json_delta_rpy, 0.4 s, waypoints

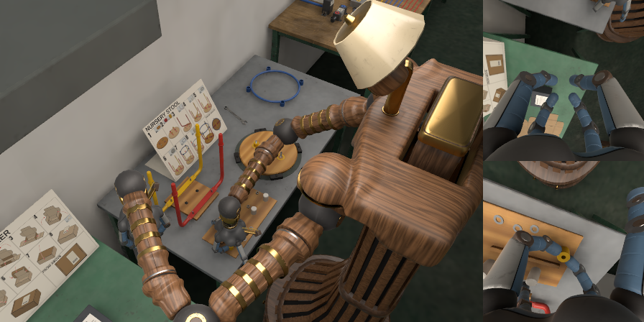R 426 188 17, 0 0 -100, 42 91 0, 17, tips 0 -18 161, 137 0 164, -1 18 161, -137 0 165. L 539 485 389, 0 0 -100, -50 -87 0, 39, tips 0 30 179, 30 0 179, 0 -29 179, -29 0 179. Base. Camera -85 923 1579, 35 -56 -75, -84 -54 1

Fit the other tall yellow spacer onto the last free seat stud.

{"right": {"position": {"x": 3.6, "y": -34.8, "z": 26.8}, "grip": 0.01, "thumb": {"thumb_x": 0.0, "thumb_y": 6.1, "thumb_z": -4.6}, "index": {"index_x": -13.5, "index_y": 0.0, "index_z": 9.1}, "middle": {"middle_x": 0.6, "middle_y": -11.1, "middle_z": -7.0}, "ring": {"ring_x": 13.4, "ring_y": 0.0, "ring_z": 9.0}}, "left": {"position": {"x": -0.1, "y": 0.1, "z": 0.0}, "thumb": {"thumb_x": 0.0, "thumb_y": -0.3, "thumb_z": 0.5}, "index": {"index_x": 0.2, "index_y": 0.0, "index_z": 0.4}, "middle": {"middle_x": 0.0, "middle_y": -0.4, "middle_z": 0.2}, "ring": {"ring_x": -0.4, "ring_y": 0.0, "ring_z": 0.2}}, "base": {"forward": -0.2, "left": 0.0, "turn_left": 0.1}}
